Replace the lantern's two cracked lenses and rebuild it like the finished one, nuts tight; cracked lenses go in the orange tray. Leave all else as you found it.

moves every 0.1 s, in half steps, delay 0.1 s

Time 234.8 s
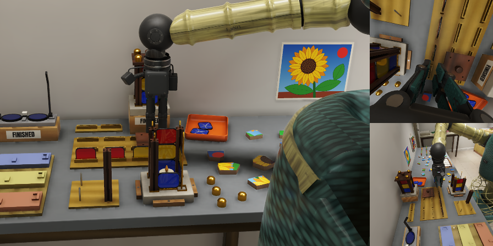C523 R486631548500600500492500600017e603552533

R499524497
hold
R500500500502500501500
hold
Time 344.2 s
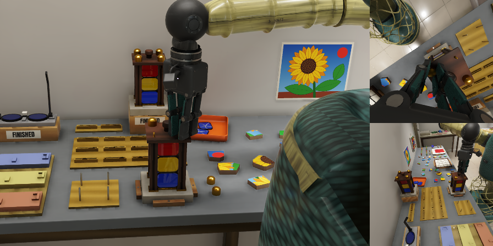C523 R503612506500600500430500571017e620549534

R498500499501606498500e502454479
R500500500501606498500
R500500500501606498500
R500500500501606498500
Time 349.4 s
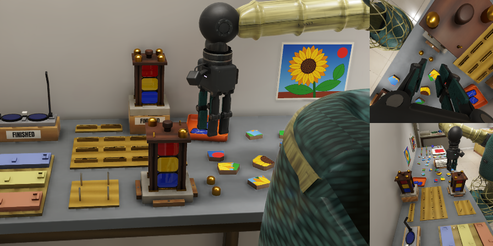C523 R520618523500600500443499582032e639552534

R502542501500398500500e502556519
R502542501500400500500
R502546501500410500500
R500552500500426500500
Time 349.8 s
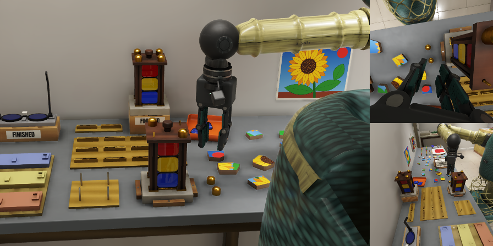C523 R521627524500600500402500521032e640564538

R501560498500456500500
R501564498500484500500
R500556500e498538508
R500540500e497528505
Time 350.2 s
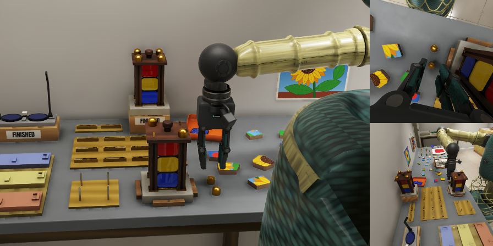C523 R521640524500600500400500493032e639573540

R500522500
hold
hold
hold
R501512498
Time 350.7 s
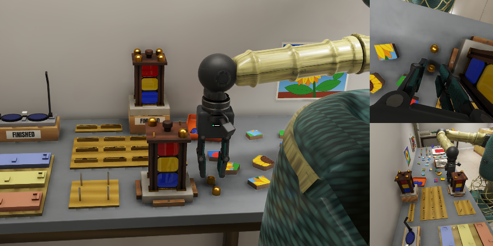C523 R521644524500600500400500494032e639577541

R501526498
R500528500
R497522501
R498512499
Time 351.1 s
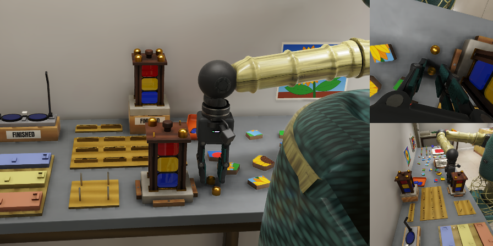C523 R521649524500600500400500494032e639579541

hold
hold
R500500500500500500476
hold
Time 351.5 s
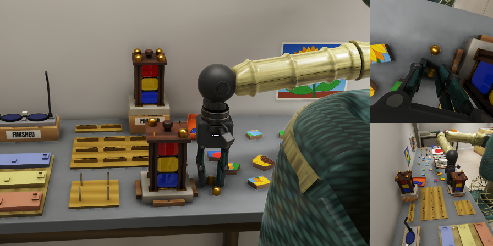C523 R521650524500600500400500494032e639579542

hold
hold
hold
hold
R500474500
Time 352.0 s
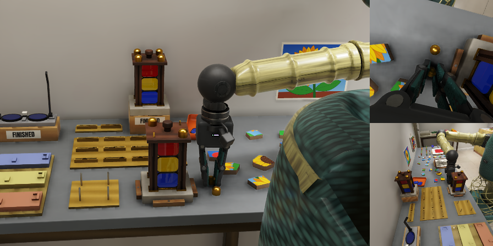C523 R521650524500600500400500494017e639579542

R500444500
R500418500e506458492
R498404499e504456491
R499396502e504450488
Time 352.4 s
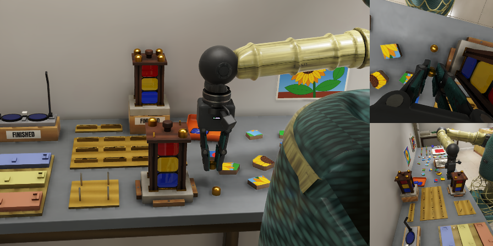C523 R521637524500600500400500494017e639574540

R498396499500498500500e500448487
R491402496500484500500e493454488
R482410491500468500500e478464491
R459424480501442498500e453476497
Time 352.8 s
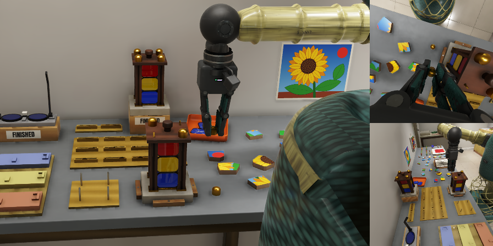C523 R520615523499600500401499485017e640563538

R436436466500420500500e427486500
R421454457500410500500e411496501
R412468452500408500500e402506501
R410484451502410501500
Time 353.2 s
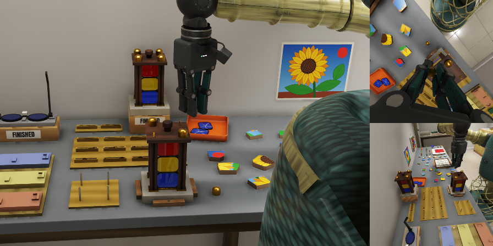C523 R506602516500600500426500432017e625560537

R412494452501414503500
R427508457499428502500
R443522467500448500500
R465530481501470503500
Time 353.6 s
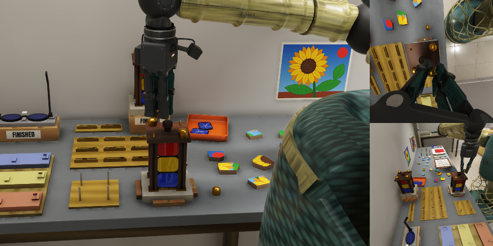C523 R488602506501600500476500403017e605563537

R487530491
R501520498500498500500
hold
R498500499
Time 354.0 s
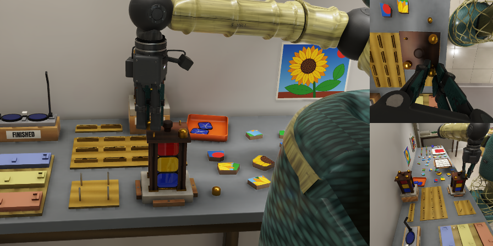C523 R485607505500600500485500401017e600566537

hold
hold
R504502500
R510504498
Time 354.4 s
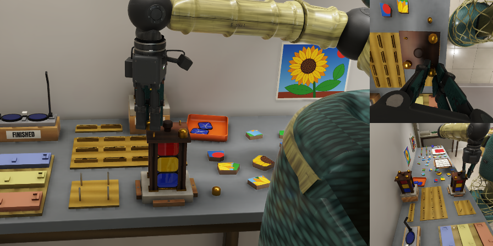C523 R485607505500600500485500401017e599566537

R512502499
R510502498
R505506498
R501508498
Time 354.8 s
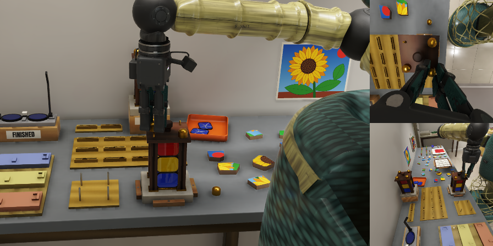C523 R487608504500600500485500401017e601566537

R500508500
R500508500
R500508500
R500508500
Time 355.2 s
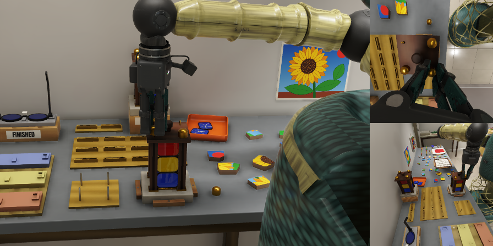C523 R487610504500600500485500401017e602567537

R500508500
R500506500
hold
hold
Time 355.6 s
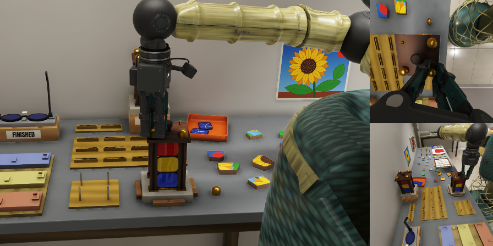C523 R487611504500600500485500401017e602568538

R500504500500544500500e503494499
R500504500500586500500
R498504499500602500500
R498504499500606500500
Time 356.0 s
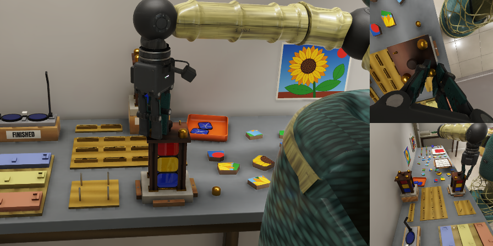C523 R487611504500600500447500415017e602566537

R500504500500606500500
R500504500500606500500e504468491
R498504499500604500500
R498504499500604500500
